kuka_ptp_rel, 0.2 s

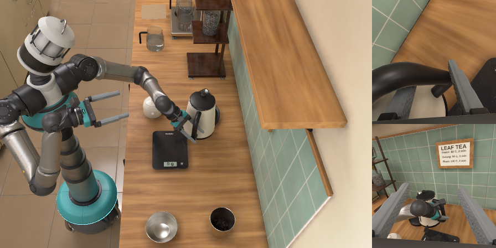R joints 58 12 -24 130 -118 73 30, 358 104 490, 36 93 -7, 90 -37 -24, 80. L joints 19 55 -14 111 -154 78 14, 492 392 146, 64 31 -70, -2 -91 -42, 46. Torso joints 351. Camera 1018 -351 1386, -39 48 -79, 74 67 4

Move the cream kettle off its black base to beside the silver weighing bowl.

R: PTP_REL {A1 0.00, A2 -0.06, A3 -0.08, A4 0.00, A5 -0.10, A6 -0.01, A7 0.03}
L: PTP_REL {A1 2.75, A2 -2.34, A3 -3.49, A4 1.90, A5 0.90, A6 -0.04, A7 -3.12}
L: GRIP(41.4)
